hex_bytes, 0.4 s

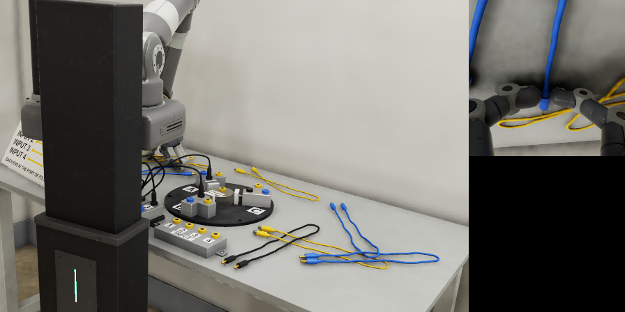R -171 631 1877, 22 95 23, -65 -3 76, 9, tips 0 -19 157, 30 126 156, 0 14 160, -30 125 157. Base. Camera 636, 2 30 96, 100 -6 0

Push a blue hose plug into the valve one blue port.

800800800800800800FB88008147EB8007DE8258007CE7DE8007E2821800800800
